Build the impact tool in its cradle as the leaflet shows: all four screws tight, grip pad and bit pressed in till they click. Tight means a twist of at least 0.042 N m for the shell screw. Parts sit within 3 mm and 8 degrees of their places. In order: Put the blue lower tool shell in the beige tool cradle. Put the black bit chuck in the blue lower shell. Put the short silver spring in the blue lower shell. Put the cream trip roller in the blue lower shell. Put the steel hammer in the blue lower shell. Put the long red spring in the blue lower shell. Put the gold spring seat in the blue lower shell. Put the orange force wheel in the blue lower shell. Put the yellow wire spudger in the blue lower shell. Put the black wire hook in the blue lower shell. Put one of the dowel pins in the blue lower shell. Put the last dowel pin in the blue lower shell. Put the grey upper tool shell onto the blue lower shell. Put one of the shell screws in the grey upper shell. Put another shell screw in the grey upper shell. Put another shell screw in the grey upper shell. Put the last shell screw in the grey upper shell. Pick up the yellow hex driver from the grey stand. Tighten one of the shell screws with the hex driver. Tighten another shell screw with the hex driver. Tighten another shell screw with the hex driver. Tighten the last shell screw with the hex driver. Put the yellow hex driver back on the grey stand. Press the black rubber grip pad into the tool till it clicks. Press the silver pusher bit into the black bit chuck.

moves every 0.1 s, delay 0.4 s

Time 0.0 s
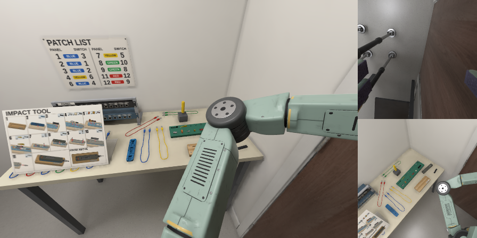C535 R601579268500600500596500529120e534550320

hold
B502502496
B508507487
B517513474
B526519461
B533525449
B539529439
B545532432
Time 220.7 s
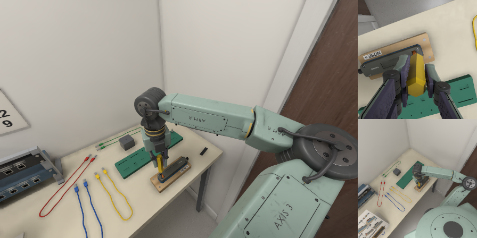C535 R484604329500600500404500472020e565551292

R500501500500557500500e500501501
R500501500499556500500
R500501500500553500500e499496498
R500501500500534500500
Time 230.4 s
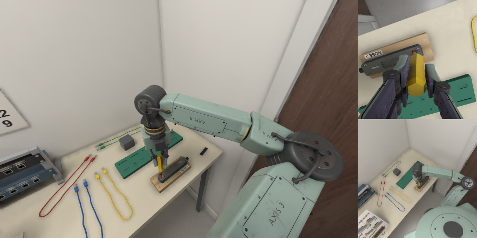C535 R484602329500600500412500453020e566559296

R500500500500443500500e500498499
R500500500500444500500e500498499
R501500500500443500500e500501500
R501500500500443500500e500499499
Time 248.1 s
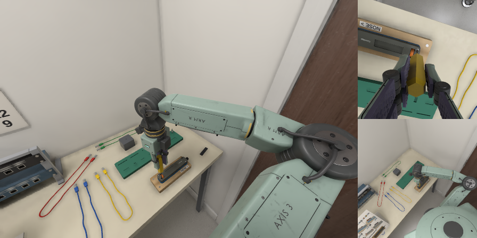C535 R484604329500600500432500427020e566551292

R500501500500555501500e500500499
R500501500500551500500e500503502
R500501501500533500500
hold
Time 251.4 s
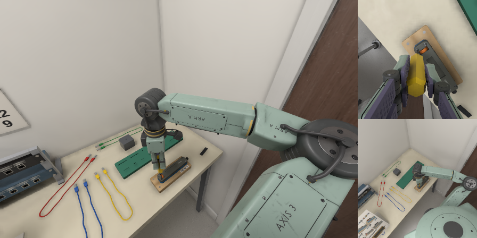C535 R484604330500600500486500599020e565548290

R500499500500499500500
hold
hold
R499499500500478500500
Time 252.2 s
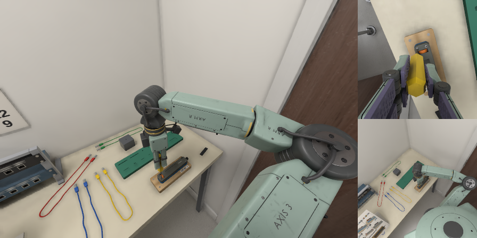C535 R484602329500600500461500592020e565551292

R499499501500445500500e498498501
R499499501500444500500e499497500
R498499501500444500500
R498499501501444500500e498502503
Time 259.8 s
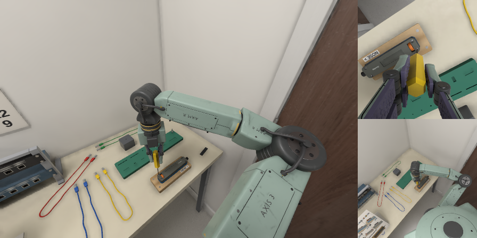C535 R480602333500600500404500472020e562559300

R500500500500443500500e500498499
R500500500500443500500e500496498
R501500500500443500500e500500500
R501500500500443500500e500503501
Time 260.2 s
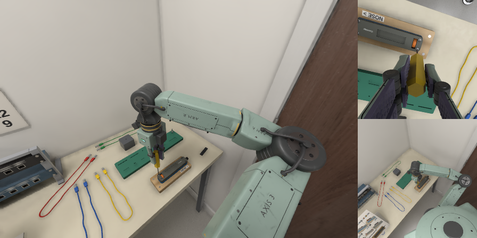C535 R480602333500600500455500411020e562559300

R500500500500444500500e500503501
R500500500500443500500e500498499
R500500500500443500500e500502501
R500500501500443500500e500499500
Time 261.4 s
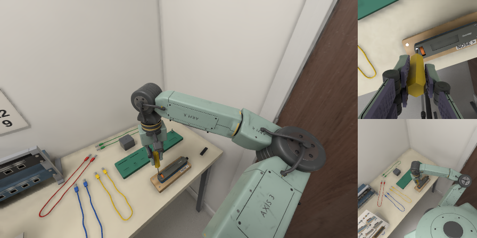C535 R480602334500600500590500544020e563559300

hold
hold
R500501500499502500500
R501503500499506500500
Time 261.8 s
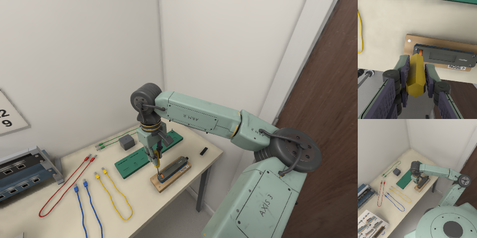C535 R480602334500600501565500576020e562561301

R501504500500512500500
R500504500500519500500
R500503500500534500500
R500501500500547500500
R501501499500555500500e499473487
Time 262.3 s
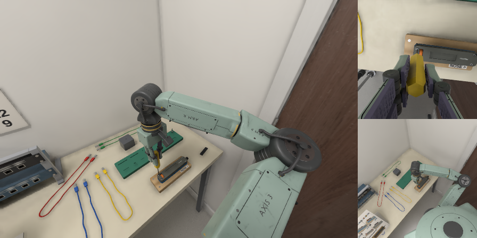C535 R480603334500600500568500574020e563561301

R500501499500555499500e498475489
R500501500500555499500e498489496
R500501500500556500500e500500500
R501501500500555500500e500500500
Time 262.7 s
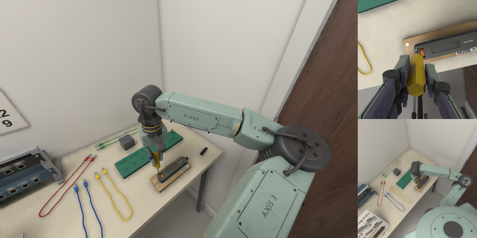C535 R480604334499600500594501535020e563556299

R500501500500556500500e500502501
R500501500500556500500e500501500
R500501500500555500500e499502502
R500501500500556500500e499498500
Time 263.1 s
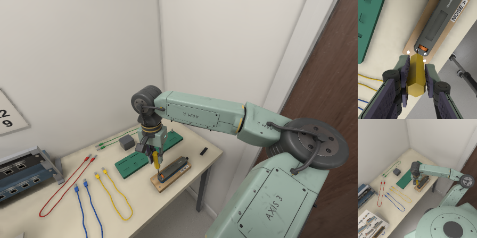C535 R480604333500600500590500456020e563551296

R500501500499555500500e499498500
R500501500499556500500e500501501
R500501500500556500500e499500501
R500501500500556500500e500504502
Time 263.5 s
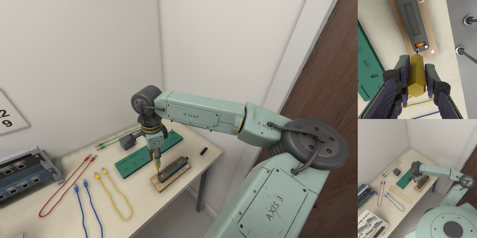C535 R480604333500600500530501405020e563551296

R500501500499556500500e500502501
R500501501499556500500e499502502
R500501500500556500500e499497499
R500501500500557500500e499498500
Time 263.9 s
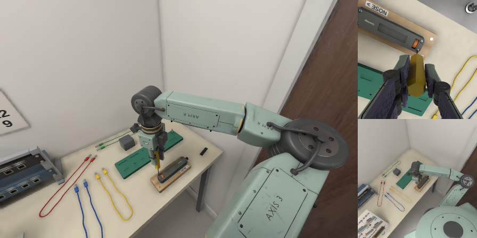C535 R480604333500600500452500412020e562551296

R500501500500557500500e500501501
R500501501499555500500e499500501
R500501501499555500500e499503502
R500501500500556500500e500501501
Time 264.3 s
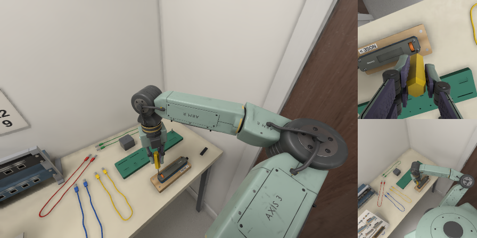C535 R480604333500600501401500485020e562550296

R500501500500556500500e499502502
R500501500500556500500
R500501501500553500500e497484492
R501501500500534500500
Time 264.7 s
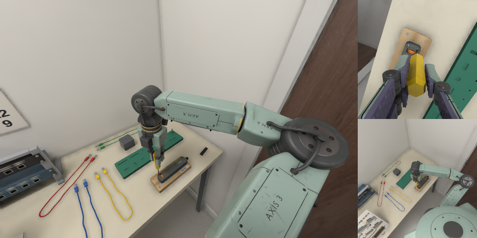C535 R480604334500600500415500553020e562551296

R500501500500512500500
hold
R500501500
hold
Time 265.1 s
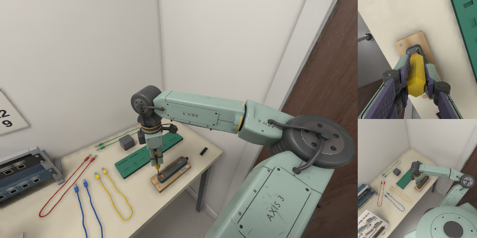C535 R480604334500600500485500599020e562546294

R500497500
R500494500500497500500
R500494500500495500500
R500497500500490500500
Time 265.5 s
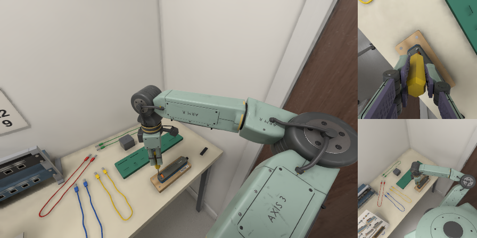C535 R480604334500600500490500600020e562546294

R500499500500473500500
R499500500500454499500
R499500500500445499500
R500501500500444500500e500528515
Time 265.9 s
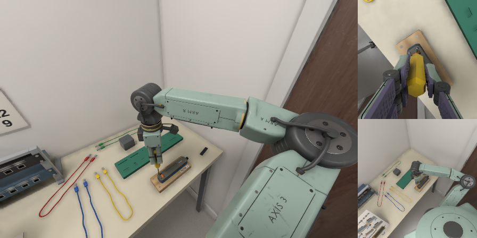C535 R480602333500600500485500599020e562546293

R500501500500444500500e501519509
R500500500500443500500e499509505
R500500500500444499500e500501501
R500500500500443500500e500502501
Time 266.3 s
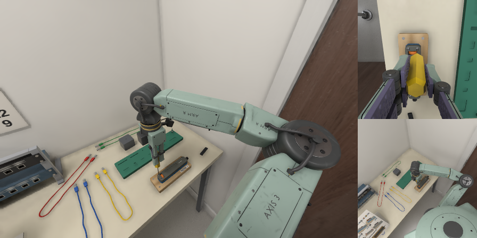C535 R480602333500600500428500569020e562553297

R500500500500443500500e500498499
R500500499500444500500e500503501
R501500499500443500500e500499499
R500500500500444500500e501501500
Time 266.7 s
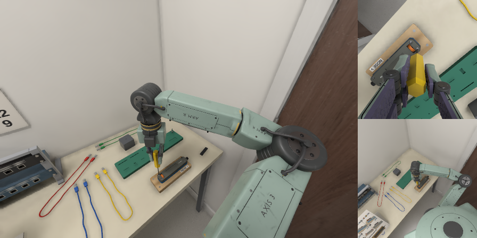C535 R480602333500600500401500483020e562559300

R500500500500443500500e500498499
R500500500500443500500e500503501
R501500500500442500500e500501500
R500500500500443500500e500497499
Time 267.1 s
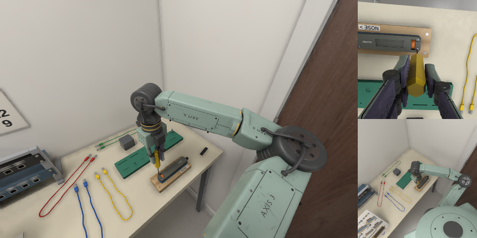C535 R480602333500600500437500422020e563559300

R500500500500444500500e500499500
R500500500500443500500e500497499
R500501500500443500500e500503501
R501500500500443500500e500501500
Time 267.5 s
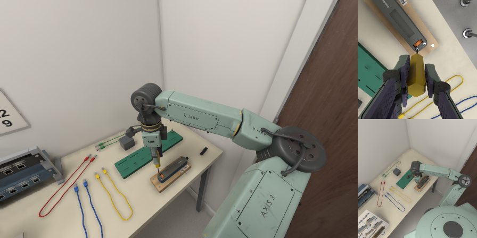C535 R480602333500600500524500403020e563559300

R500500501500443500500e500500500
R500500501500443500500e500497499
R500500500500443500500e500502501
R500500500500442500500e500502501
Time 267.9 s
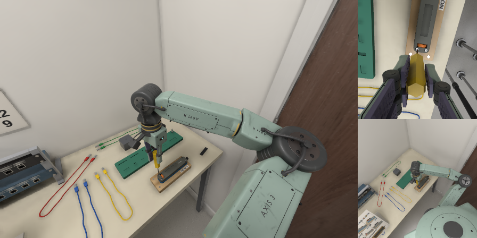C535 R480603333500600500583500444020e563559300

R500500500500443500500e499508504
R500500500500447500500
R500500500500466500500
R500500500501487500500
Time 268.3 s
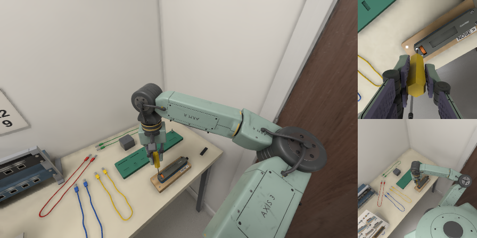C535 R481602333500600500597500523020e563559300

R500500500
R500500500500500500500
hold
R500501500500502500500
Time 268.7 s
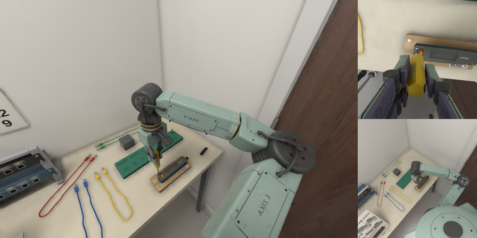C535 R480602333500600500566500575020e562564302

R499503501500506500500
R499504501500512500500
R500504500500519500500
R500502500500533500500
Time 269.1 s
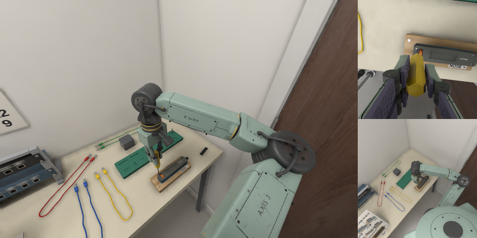C535 R480602334500600500567500574020e562564302

R500501500500547500500e501477490
R500501500500554500500
R500501499500555500500
R500501499500555500500
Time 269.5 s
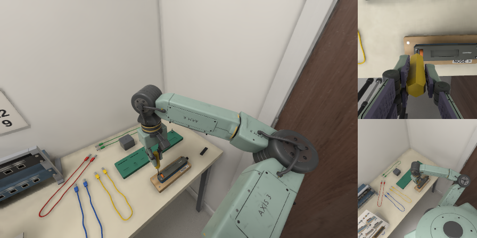C535 R480604334500600500581500558020e563563302

R500501500500556500500e498489495
R500501500500556500500e498500501
R500501500500555500500e499501501
R500501500500556500500e500504502
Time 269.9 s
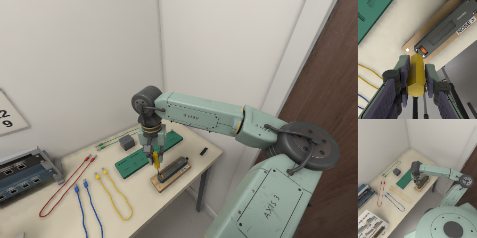C535 R480604334500600500599500485020e563554298

R500501500500556500500e499497499
R500501500500555500500e499500501
R500501500500555500500e499500501
R500501500500556500500e499502502
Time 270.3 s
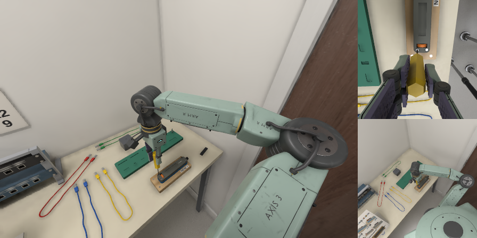C535 R480604334500600500557500418020e562550296

R500501501500556500500e500503502
R500501501500555500500e500501501
R500501501500555500500e500503502
R500501500500556500500e499497499
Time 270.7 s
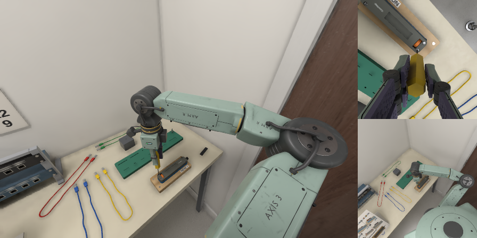C535 R480604334500600500480500402020e562550296

R500501500500555500500e500500500
R500501500500556500500e500500500
R500501501500556500500e500502501
R500501501500555500500e500498499
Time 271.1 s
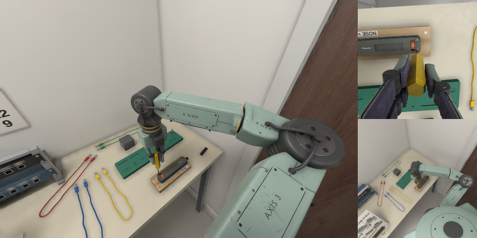C535 R480604334500600500415500447020e562551297

R500501500500555500500e500500500
R500501500500555500500e500502501
R500501500500556500500e500500500
R500501500500555500500e500499500
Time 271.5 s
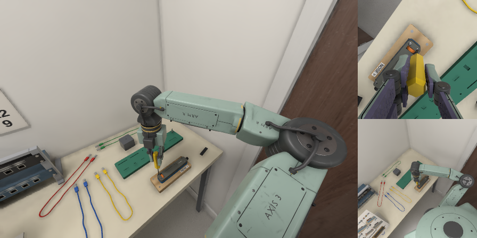C535 R480604334500600500403500525020e562551296

R500501500500552500500e500498499
R500501500500534500500
hold
hold
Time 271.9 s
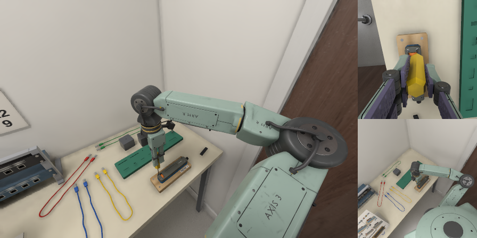C535 R480604334500600500450500587020e562550296

hold
R500497500
R500494500500497500500
R500494500500495500500
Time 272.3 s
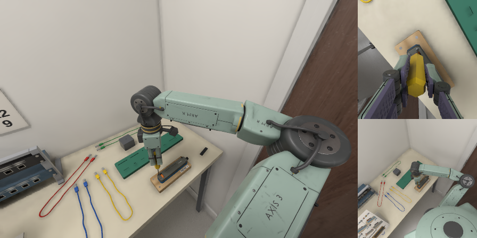C535 R480604334500600500489500599020e562549296

R500497501500490500500
R500499501500473500500
R500500500500454500500e502525512
R500500500500446500500
R499501500500443500500e500517509
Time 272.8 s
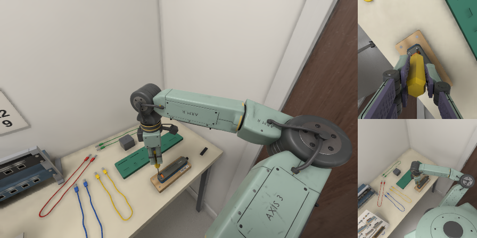C535 R480602334500600500485500599020e562549296

R499500500500443499500e499507505
R500500499500444499500e499502502
R500500500500444500500e500503501
R500500500500444500500e501497498
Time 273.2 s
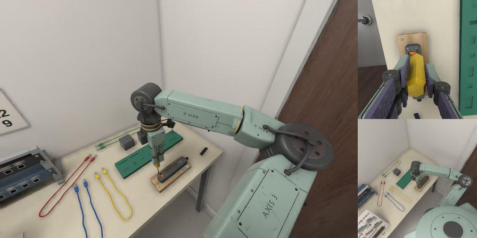C535 R480602334500600500435500576020e562557299

R500500500500444500500e500502501
R500500499500443500500e500498499
R500501500500443500500e500501500
R500500500500442500500e500498499
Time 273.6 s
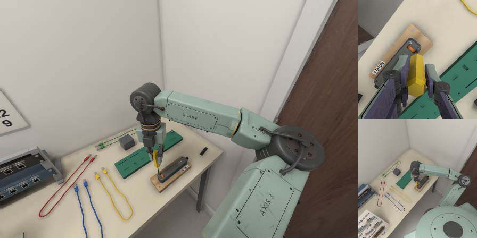C535 R480602334500600500400500503020e562559301

R500500500500442500500e500497498
R500500500500443500500e500498499
R500500499500444500500e500501500
R500500499500443500500e499503502
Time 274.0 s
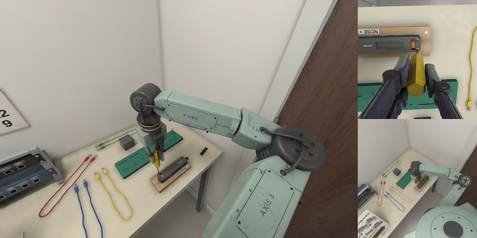C535 R480602334500600500430500429020e562559301

R501500500500442500500e500498499
R501500500500444500500e500503501
R501500500500444500500e500499499
R500501500500443500500e498500501
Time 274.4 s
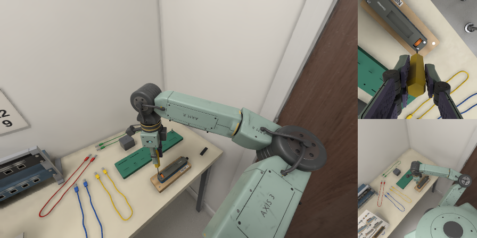C535 R480602334500600500505500400020e562559300

R500500500500443499500e499497500
R500500500500444500500e499503502
R500500500500443500500e500500500
R500500501500443500500e500497499
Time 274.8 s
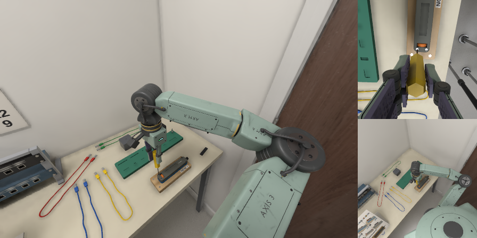C535 R480603333500600500577500436020e563559300

R500500501500443500500e500499500
R500500500500448500500
R500500500500466500500
R500500500500487500500
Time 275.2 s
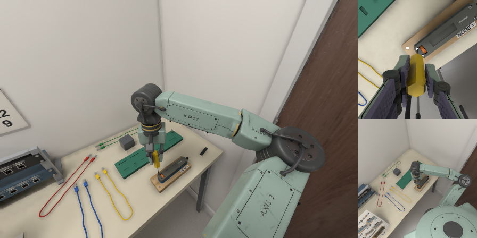C535 R480603334500600500597500525020e562559300

hold
hold
R500501500500502500500
R500503500500506500500
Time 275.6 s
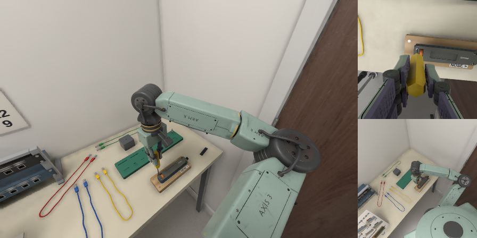C535 R480603334500600500566500575020e562562302

R500504500500512500500
R500504500500519500500
R500502499500533500500e501484492
R500501499500548500500
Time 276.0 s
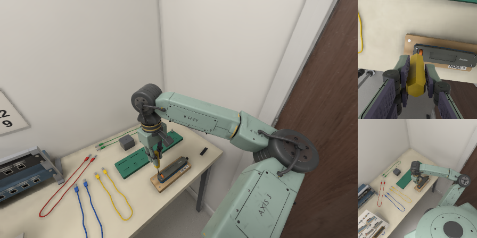C535 R480603334500600500567500575020e562562302

R500501499500555500500
R500501500500555500500
R499501500500555500500e498489496
R499501500500556499500e499501502
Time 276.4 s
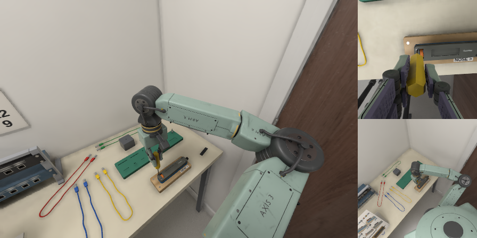C535 R480604334500600500585500553020e563559300

R500501500500555500500e499501501
R500501500500555501500e500500499
R500501500500556500500e501497498
R500501500500556500500e499502502
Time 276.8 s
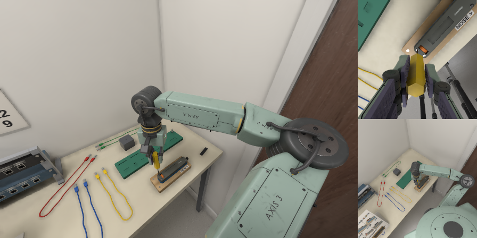C535 R480604334500600500597500475020e562551296

R500501500500557500500e500501501
R500501500500555500500e499502502
R500501500500556500500e500504502
R500501501500556500500e499500501
